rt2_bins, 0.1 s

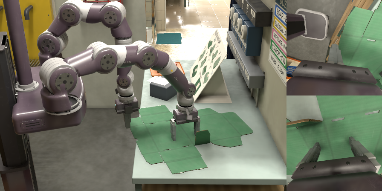R 557 -50 15, 0 0 -100, -100 -1 0, 94. L 330 69 41, -1 0 -100, 100 0 -1, 0. Base. Camera 47 -1373 909, 22 87 -44, 97 -26 -3

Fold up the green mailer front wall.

0 128 128 126 128 128 128 0 128 127 120 128 128 128 255 128 128 128
